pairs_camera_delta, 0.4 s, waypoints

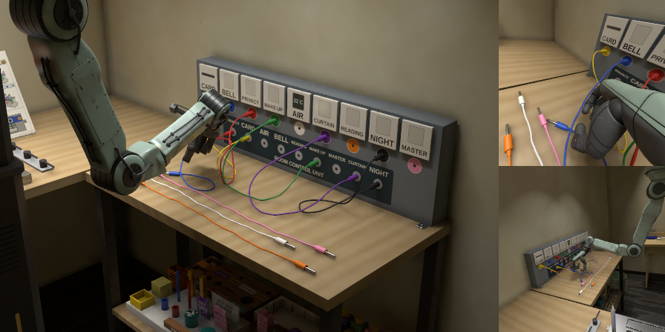R -177 -23 1992, -38 82 42, 17 -39 91, 12, tips 22 34 129, 23 79 130, 8 52 90, -14 49 79. Camera 1620, 0 -92 -39

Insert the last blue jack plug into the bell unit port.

position x=-3 y=+12 z=+1 rotation rx=+0.4 ry=+0.6 rz=+1.6 thumb thumb_x=+0 thumb_y=-1 thumb_z=+0 index index_x=+0 index_y=+0 index_z=+0 middle middle_x=+0 middle_y=+0 middle_z=+0 ring ring_x=+0 ring_y=+0 ring_z=+0
